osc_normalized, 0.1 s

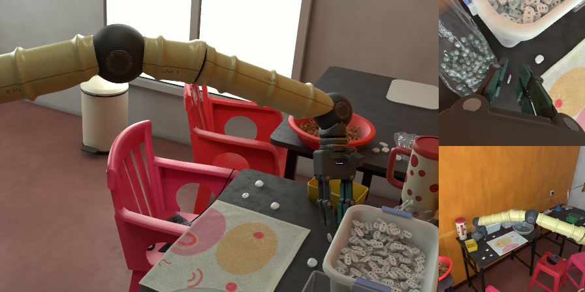R 996 -529 67, -9 -48 -87, -99 16 1, 28. Camera 319 -1402 764, 36 82 -45, 93 -37 7

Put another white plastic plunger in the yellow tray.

[-0.002, -0.004, -0.013, -0.002, 0.001, -0.010, 0.51]
